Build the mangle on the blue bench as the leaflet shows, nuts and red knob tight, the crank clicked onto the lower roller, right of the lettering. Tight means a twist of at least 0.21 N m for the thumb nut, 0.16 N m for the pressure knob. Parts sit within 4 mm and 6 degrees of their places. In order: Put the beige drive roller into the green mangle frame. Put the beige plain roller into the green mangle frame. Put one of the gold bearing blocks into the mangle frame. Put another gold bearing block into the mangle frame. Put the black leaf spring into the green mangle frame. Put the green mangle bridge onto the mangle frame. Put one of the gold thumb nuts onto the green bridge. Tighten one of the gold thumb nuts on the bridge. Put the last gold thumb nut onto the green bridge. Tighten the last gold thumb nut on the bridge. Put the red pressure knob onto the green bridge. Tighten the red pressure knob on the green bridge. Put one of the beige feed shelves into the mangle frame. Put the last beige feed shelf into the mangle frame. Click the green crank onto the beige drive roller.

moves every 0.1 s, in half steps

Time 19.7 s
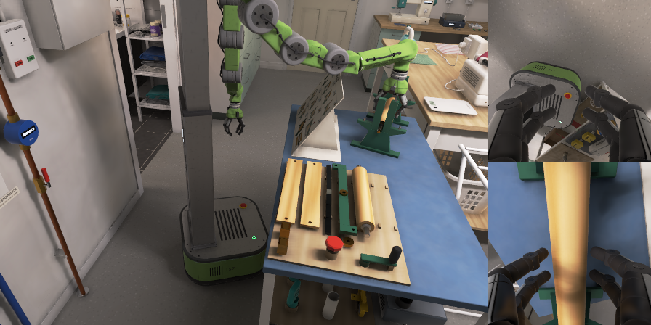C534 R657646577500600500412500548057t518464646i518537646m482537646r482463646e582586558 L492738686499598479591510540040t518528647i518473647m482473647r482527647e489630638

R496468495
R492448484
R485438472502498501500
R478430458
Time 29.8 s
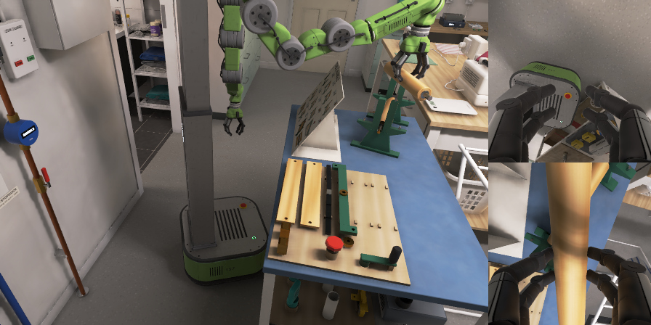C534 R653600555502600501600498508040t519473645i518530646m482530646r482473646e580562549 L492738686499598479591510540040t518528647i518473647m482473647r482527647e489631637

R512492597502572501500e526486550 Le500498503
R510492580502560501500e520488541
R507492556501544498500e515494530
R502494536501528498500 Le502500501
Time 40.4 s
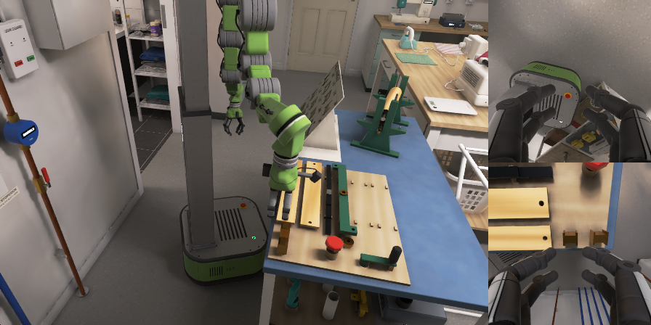C534 R529647421500600501480501402034t519475646i518525647m482525646r482475646e518596496 L492738686499598479591510540040t518528647i518473647m482473647r482527647e489631638

R500546503
R500552503
R499550502498500499500
R499542502
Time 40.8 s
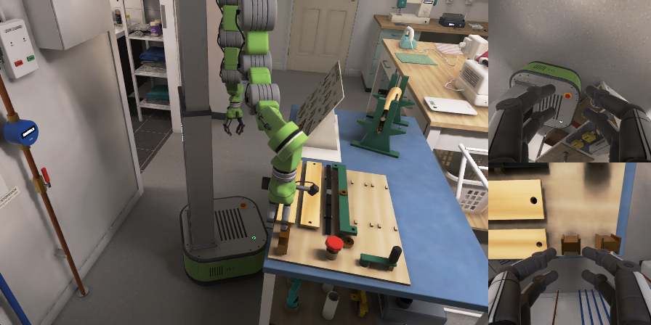C534 R529658421500600500480500402034t519475646i518525647m482525646r482475646e518601497 L492738686499598479591510540040t518528647i518473647m482473647r482527647e489631638

R499528502
R500516503
R499506502
hold
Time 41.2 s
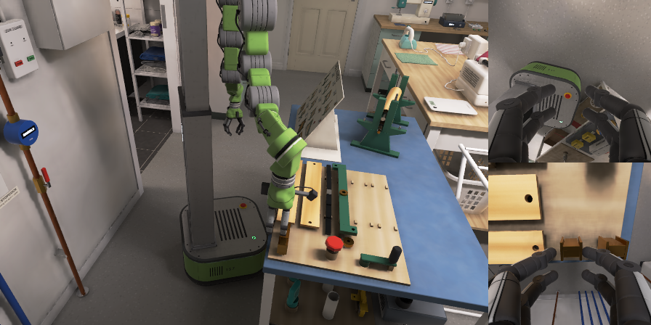C534 R529661421500600500480500402034t519475646i518525647m482525646r482475646e517603497 L492738686499598479591510540040t518528647i518473647m482473647r482527647e489631638

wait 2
Rt500505500i500495500m500495500r500505500
Rm500490500r500510500
Ri500495500m500496500r500505500
Rt500505500i500501500m500495500r500505500
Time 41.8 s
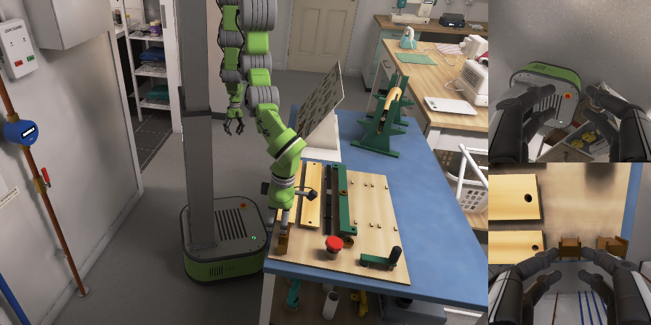C534 R529661421500600500480500402027t519479646i518522647m482519646r482481647e517603497 L492738686499598479591510540040t518528647i518473647m482473647r482527647e489631638

Rt500502500m500497500r500503500
Rt500514495i500478492m500480492r500520492
Rt500528485i500457476m500461476r500539476
Rt500536477i500447463m500454464r500546464
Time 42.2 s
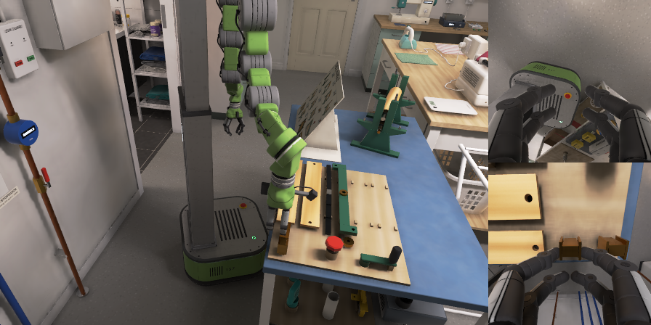C534 R529661421500600500480500402022t519482646i518520646m482505642r482495642e517603497 L492738686499598479591510540040t518528647i518473647m482473647r482527647e489631638

Rt500533480i500452468m500467476r500532476
Rt500532482i500453471m500469479r500531479
Rt500530483i500454472m500471480r500530480
Rt500529484i500455473m500471481r500529481
Rt500528485i500456474m500472482r500528482
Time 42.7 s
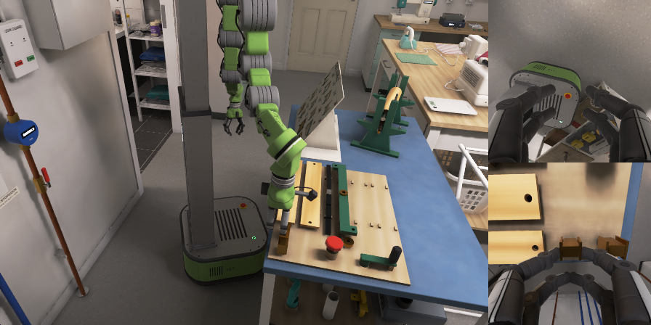C534 R529661421500600500480500402021t519483645i518520646m482505641r482495641e517603497 L492738686499598479591510540040t518528647i518473647m482473647r482527647e489631638

R500492503t500527486i500458476m500474483r500526483
R500480503t500527487i500458477m500474484r500526484
R502464501t499526487i500459477m500475484r500525484
R505450503500498500500i500460478m500475485r500525485
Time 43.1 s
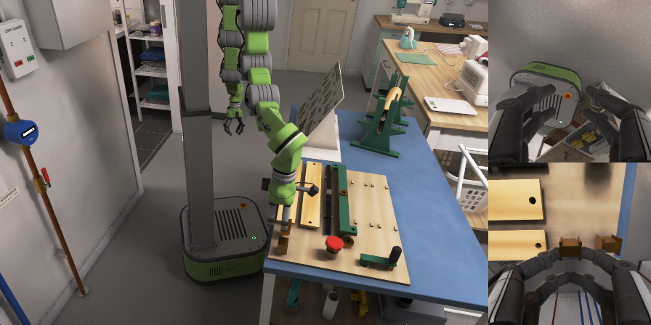C534 R529658421500600500480500402021t519483646i518520646m482505642r482495642e518602497 L492737686499598479591510540040t518528647i518473647m482473647r482527647e489631638

R515442510500492500500t500525488i500461479m500476486r500524485
R532440517500482500500m500477486r500523486
R552446527500472500500i500462480
R572454536502462501500t500524489m500478487r500522487
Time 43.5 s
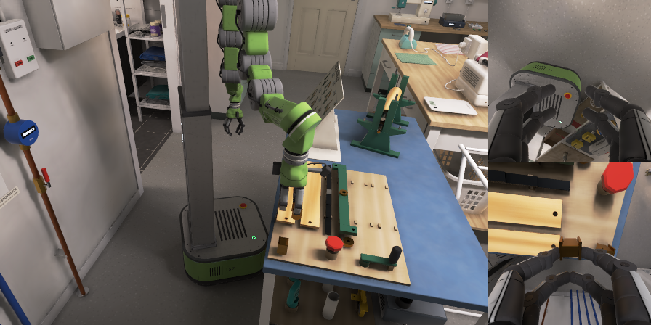C534 R537645425500600499495499400021t519483646i518520646m482505642r482495642e520598499 L492737686499598479591510540040t518528647i518473647m482473647r482527647e489631638

R585464543503456500500i500463481e528474520 Le500502500
R591466547501454498500e529476521
R593468549500452500500t500523489i500464482m500479488r500521488e531478522 Le500500503
R592468550500450500500m500480488
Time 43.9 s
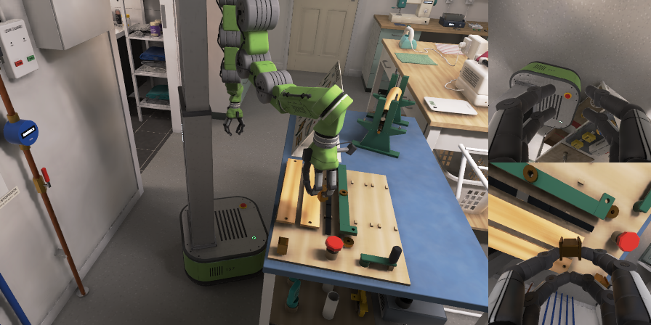C534 R556639435500600499529500404022t519483646i518520646m482505642r482495642e526593504 L492738686499598479591510540040t518528647i518473647m482473647r482527647e489630638

R590468553503450500500t500522490i500465483
R590466553501450498500
R587466554501450498500m500480489r500520489
R585468557501450498500
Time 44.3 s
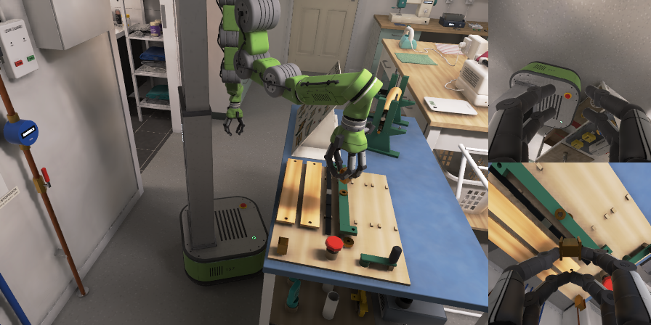C534 R575632446500600500562500421022t519482646i518520646m482505642r482495642e533589508 L492738686499598479591510540040t518528647i518473647m482473647r482527647e489631638

R584466562501450498500
R583466563501450498500
R579466565501450498500e531468519 Le500502500
R576468569501448498500t500521490i500466484m500481489r500519489e531474519
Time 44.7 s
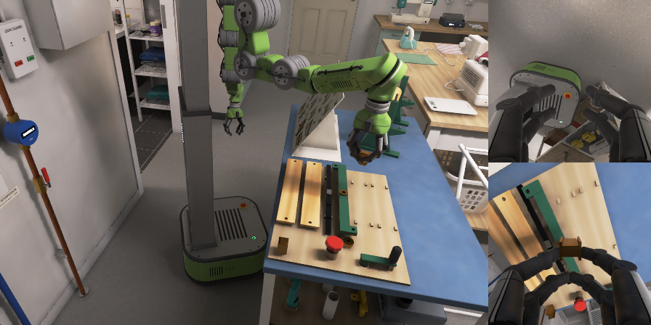C534 R591626458500600500583500445022t519482646i518520646m482505642r482495642e539584511 L492738686499598479591510540040t518528647i518473647m482473647r482527647e489631638

R574466572501448498500e533482519
R572466575501448498500e533480519
R568468577500448500500e531472522 Le499498504
R564466579500450500500
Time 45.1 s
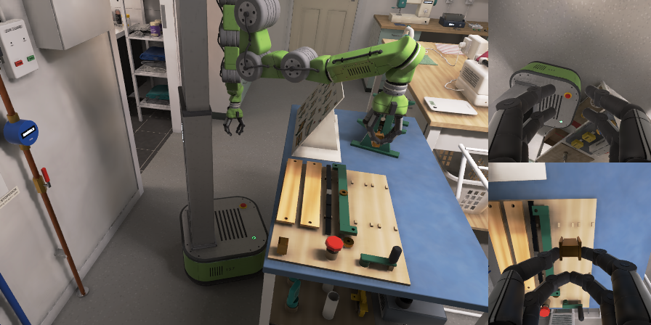C534 R608619475499600499599501485022t519482646i518520646m482505642r482495642e546579516 L492738686499598479591510540040t518528647i518473647m482473647r482527647e489630638

R560466581503450500500
R558466585501450498500e532482525
R555466588501450498500
R553466589501450498500
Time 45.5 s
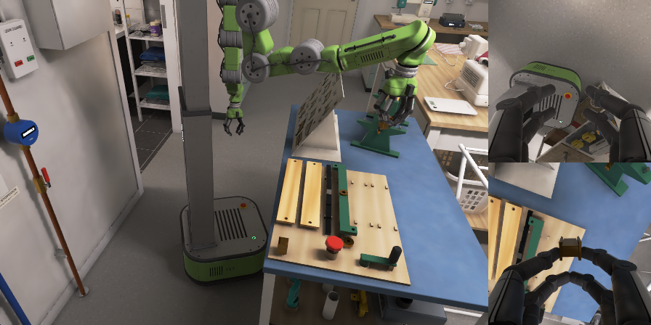C534 R621613493499600500598501521022t519482646i518520646m482505642r482495642e553574522 L492738686499598479591510540040t518528647i518473647m482473647r482527647e489631637

R550466589501450498500
R549468591501450498500
R546466591502450501500e537480531
R543466592502450501500
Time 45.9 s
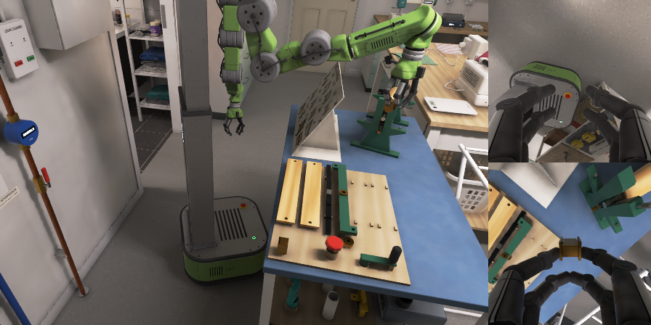C534 R631606513499600500583501555022t519482646i518520646m482505642r482495642e560569528 L492738686499598479591510540040t518528647i518473647m482473647r482527647e489631637

R542468593501452498500
R541468595501452498500
R537470590501454498500
R532476579501460498500
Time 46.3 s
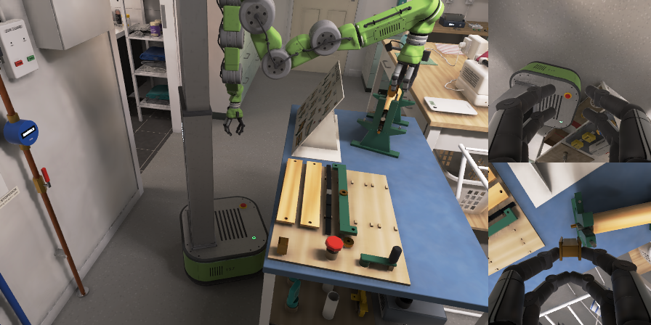C534 R640600532499600499560501580022t519482646i518520646m482505642r482495642e567563536 L492738686499598479591510540040t518528647i518473647m482473647r482527647e489631637

R524484563501468498500e528490527
R518488544501478498500e521498519 Le502496504
R509494526501486498500
hold
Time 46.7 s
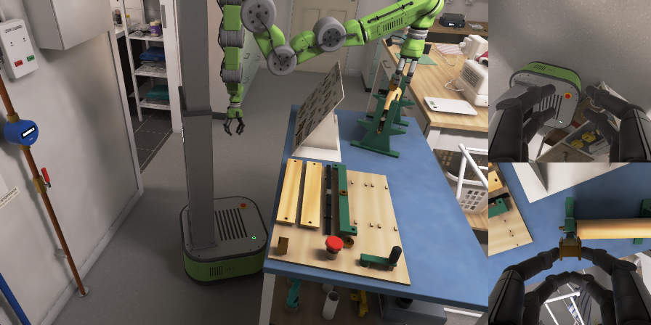C534 R644599540500600499548501588022t519482646i518520646m482505642r482495642e571561540 L492738687499598479591510540040t518528647i518473647m482473647r482527647e489630638

hold
R497496498
hold
R498504499502500501500
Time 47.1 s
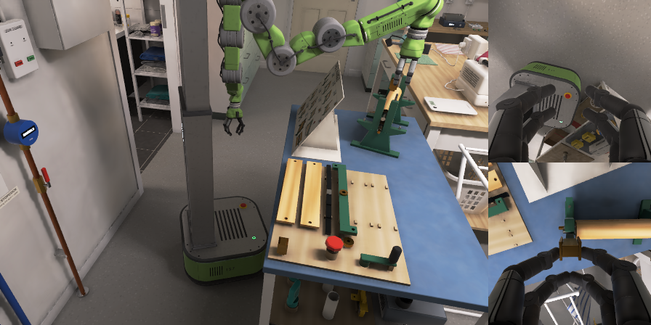C534 R644599540500600500547500588022t519482646i518520646m482505642r482495642e571561540 L492738686499598479591510540040t518528647i518473647m482473647r482527647e489630638

R497518500
R496532499502500501500
R494540498502498501500
R495544497503498502500
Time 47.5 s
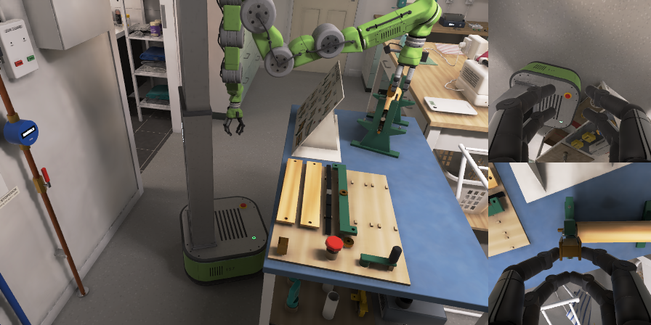C534 R643606540499600501547500588022t519482646i518520646m482505642r482495642e571566540 L492738686499598479591510540040t518528647i518473647m482473647r482527647e489630638

R497546498
R498550499
R497554500e493534500
R497552500e490528500
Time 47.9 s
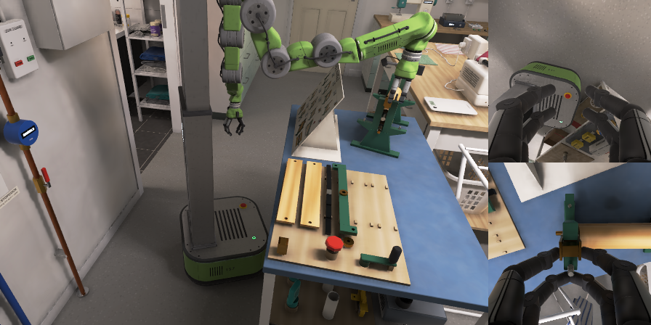C534 R643618540498600502547499589022t519482646i518520646m482505642r482495642e570574540 L492738686499598479591510540040t518528647i518473647m482473647r482527647e489630638

R497544500
R496532499
R497518500
R496508499
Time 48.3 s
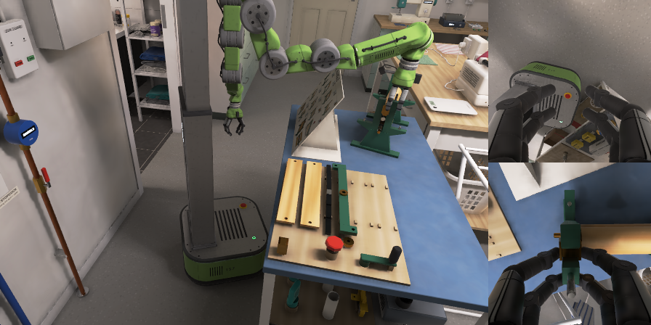C534 R643624540498600502547499588022t519482646i518520646m482505642r482495642e569578540 L492738686499598479591510540040t518528647i518473647m482473647r482527647e489631637

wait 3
R497498500t500512496i500480493m500489495r500511495
Rt500501500i500498500m500499500r500501500
Rt500499500i500501500m500501500r500499500
Rt500499500i500501500m500501500r500499500
Rt500498499i500501499m500502499r500499499
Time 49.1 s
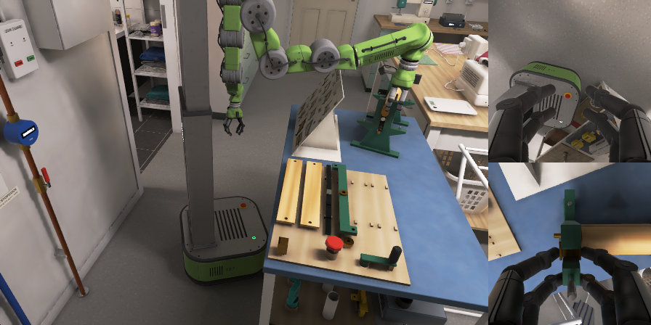C534 R643624540498600502547499588027t519480646i518523647m482507643r482493643e569579540 L492738686499598479591510540040t518528647i518473647m482473647r482527647e489631637

Ri500502500m500502500r500498500
Rt500492500i500507500m500514502r500487502
Ri500507500m500520504r500483503
Rt500495500i500504499m500523503r500480503
Rt500499500i500499500m500515502r500489502
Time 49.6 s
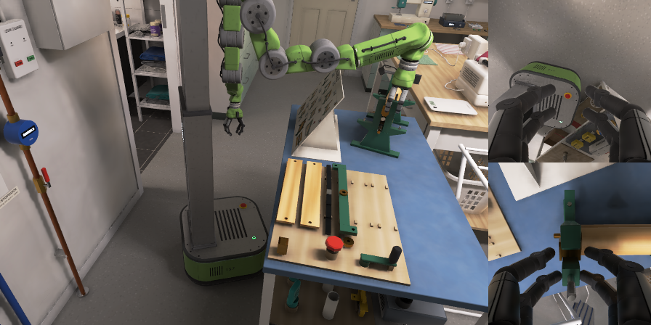C534 R643624540498600502547499588040t519473646i518529647m482524646r482478645e569579540 L492738686499598479591510540040t518528647i518473647m482473647r482527647e489631637

R498488499i500498500m500504501r500495501
R498468499
R498446496m500497500
R495432494
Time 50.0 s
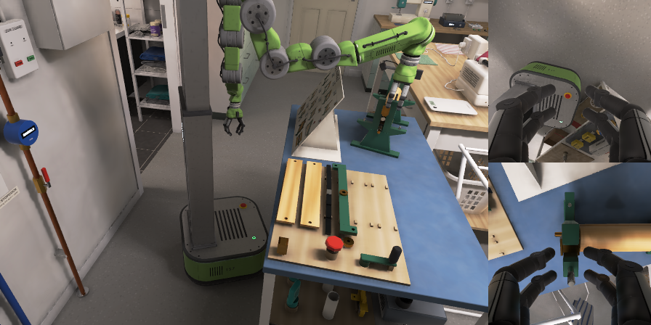C534 R643618540498600502546499589038t519473646i518527647m482528647r482473646e570575540 L492738686499598479591510540040t518528647i518473647m482473647r482527647e489631638

R487432484
R476444468500498500500
R467462450
R456484430500496500500
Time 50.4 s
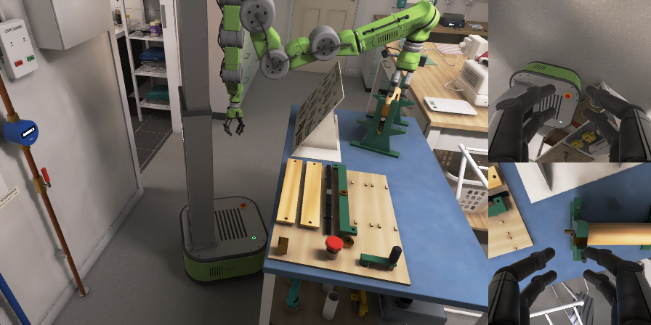C534 R639607534499600502546499589038t519473646i518527647m482527646r482473646e566567537 L492738686499598479591510540040t518528647i518473647m482473647r482527647e489631638

R447506416
R442520412499496502500e459524468
R441524410499494502500e460532470 Le500498503
R441526410499494502500
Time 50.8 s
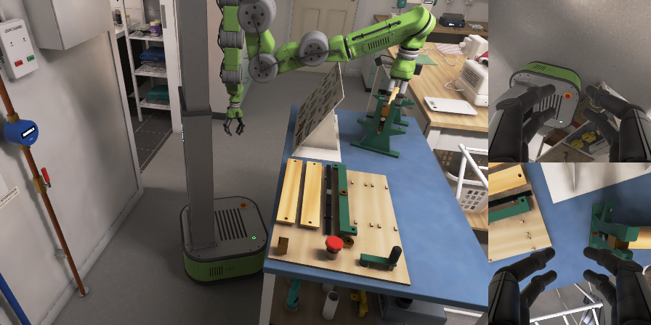C534 R628609516499600502543499590038t519473646i518527647m482527646r482473646e557571530 L492738686499598479591510540040t518528647i518473647m482473647r482527647e489631637

R441526410499494502500
R439530413e464526472
R439526413500496500500e467530474 Le499504494
R439526413500496500500e470530474 Le500500497
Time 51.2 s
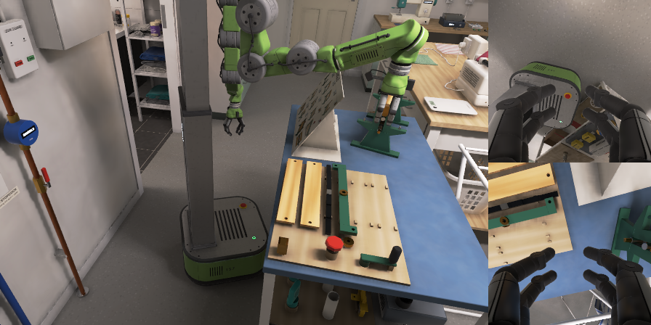C534 R618615500499600502540499592038t519473646i518527647m482527646r482473646e549577524 L492738686499598479591510540040t518528647i518473647m482473647r482527647e489631637

R437524412497496500500
R435526415499494502500
R437526416499494502500e474524474 Le500498500
R436526418499496502500
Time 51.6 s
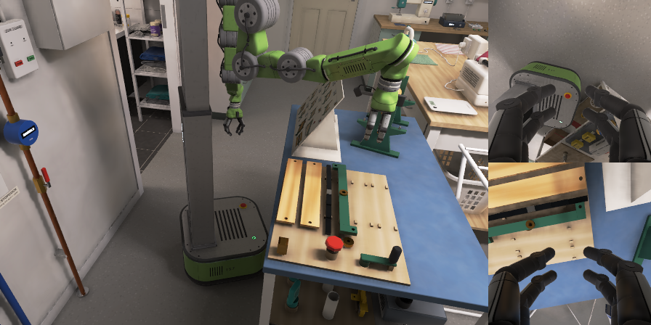C534 R605620481499600502536498593038t519473646i518527647m482527646r482473646e543582519 L492738686499598479591510540040t518528647i518473647m482473647r482527647e489631637

R434526417497496500500
R433524418498496499500
R431524417498496499500
R430524419497496500500
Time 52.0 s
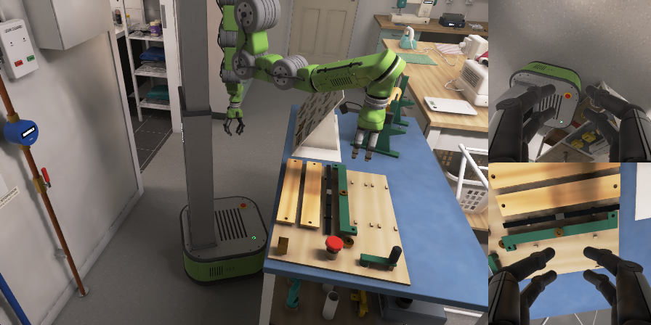C534 R590626461500600502533499594038t519473646i518527647m482527646r482473646e538585513 L492738686499598479591510540040t518528647i518473647m482473647r482527647e489631638

R430526419497494500500
R429526420e480502469
R430524422500496500500
R429524423497496500500
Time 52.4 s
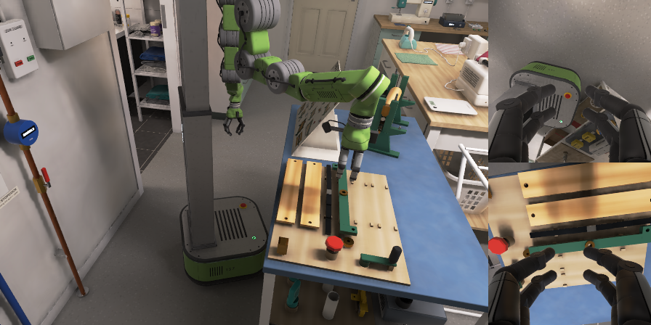C534 R575632444499600502530499595038t519473646i518527647m482527646r482473646e534586506 L492738686499598479591510540040t518528647i518473647m482473647r482527647e489630638

R428524422497494500500
R427524424497494500500
R427524424498496499500
R425526425498496499500
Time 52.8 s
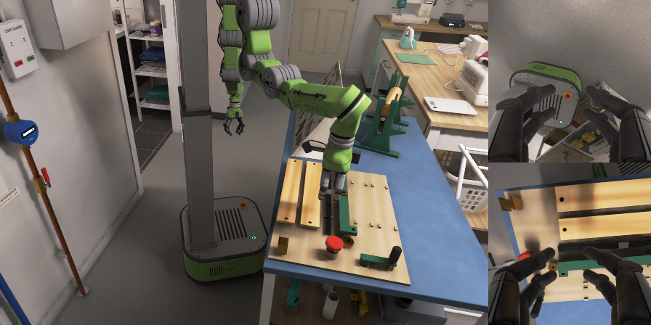C534 R562637430499600501526499596038t519473646i518527647m482527646r482473646e530587497 L492738686499598479591510540040t518528647i518473647m482473647r482527647e489630638

R425524425497496500500
R427524426497496500500
R431522432497496500500
R438520439497496500500
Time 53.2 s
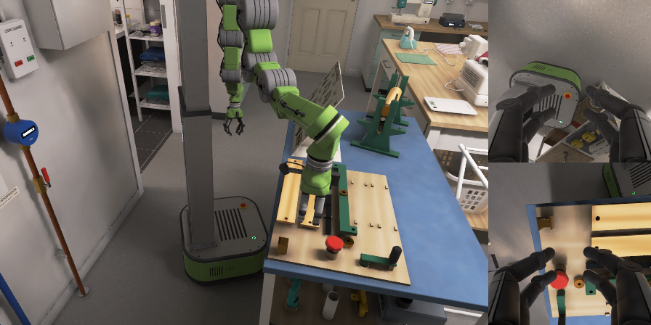C534 R545643412499600502523499597038t519473646i518527647m482527646r482473646e526586486 L492738686499598479591510540040t518528647i518473647m482473647r482527647e489630638

R451514451497496500500
R467508467
R480502483
R492500494498500499500
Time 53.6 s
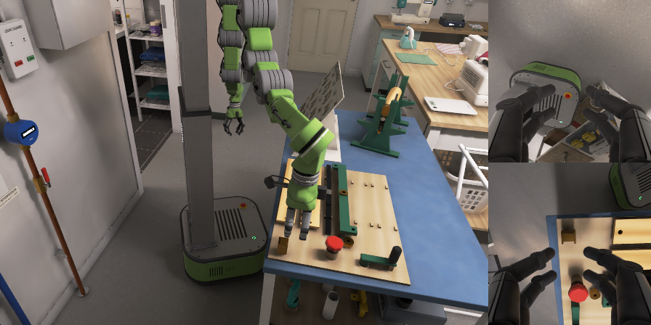C534 R538645404499600501521499598038t519473646i518527647m482527646r482473646e523584479 L492737686499598479591509540040t518528647i518473647m482473647r482527647e489630638

hold
hold
hold
R500516503
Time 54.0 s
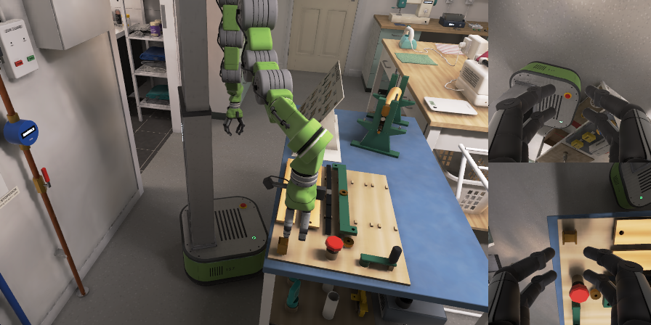C534 R537646404500600501521499598038t519473646i518527647m482527646r482473646e523584479 L492738686499598479591510540040t518528647i518473647m482473647r482527647e489630638

R502534504497500500500
R501550506
R500552503
R499552504
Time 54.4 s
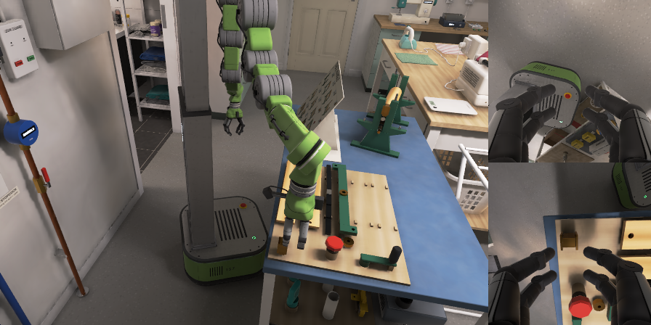C534 R537655404500600500521500598038t519473646i518527647m482527646r482473646e523588480 L492738686499598479591510540040t518528647i518473647m482473647r482527647e489630638

R500540503
R499526502
R499514502
R499506502498500499500
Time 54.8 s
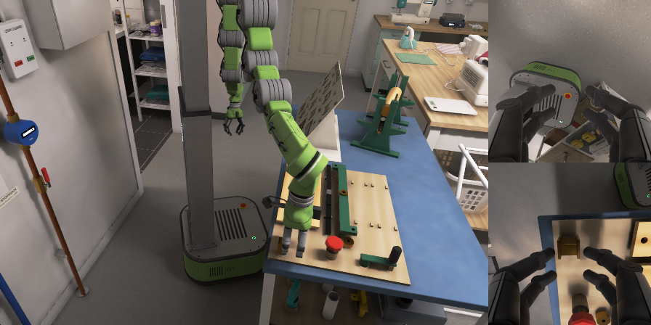C534 R537661404500600500521500598038t519473646i518527647m482527646r482473646e523591480 L492737686499598479591510540040t518528647i518473647m482473647r482527647e489630638

hold
hold
hold
Rt500505500i500494500m500495500r500505500
Rt500510500i500489500m500489500r500511500
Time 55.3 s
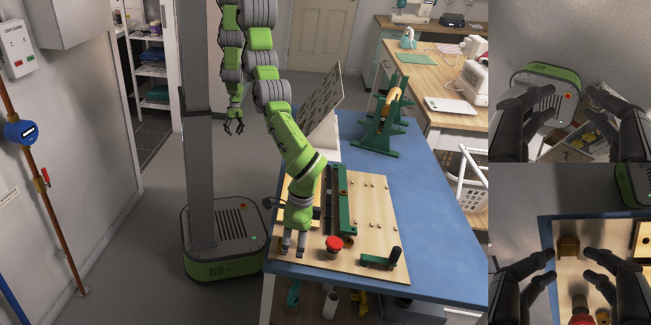C534 R537662404500600499521501598036t519474646i518526647m482527646r482473646e523591480 L492738686499598479591510540040t518528647i518473647m482473647r482527647e489630638

Rt500508500i500492500m500492500r500508500
Rt500510497i500484495m500485495r500516495
Rt500523489i500466482m500468483r500532483
Rt500536478i500450464m500455467r500545467
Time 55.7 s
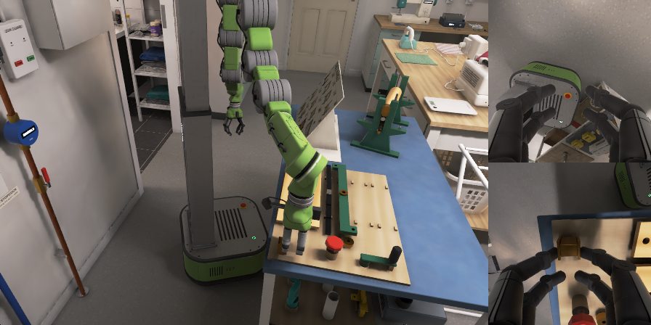C534 R537662404500600499521501598023t519480646i518519646m482509642r482492642e523591480 L492738686499598479591510540040t518528647i518473647m482473647r482527647e489630638

Rt500538476i500449460m500462470r500538469
Rt500539475i500447459m500464472r500536472
Rt499538476m500464473
hold
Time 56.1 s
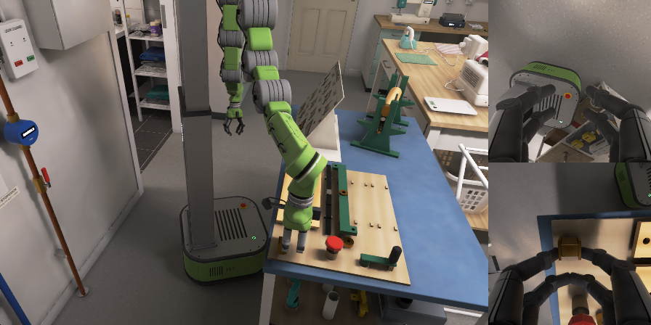C534 R537662404500600499521501598021t519482645i518519646m482505640r482496640e523591480 L492737686499598479591510540040t518528647i518473647m482473647r482527647e489630638

hold
hold
R499484502t501537478i500447461m500465473r500535473
R500468503
